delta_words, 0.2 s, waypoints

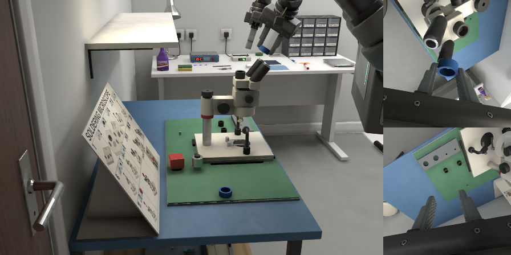R 211 257 1469, -28 95 -11, -14 -15 -98, 42. L 233 221 1234, -28 87 41, -77 -46 45, 34. Camera 1360, 0 37 93, 100 1 0

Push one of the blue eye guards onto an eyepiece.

R left 1 down 1 tipright 1 L right 10 down 26 away 28 tipleft 4 close 11
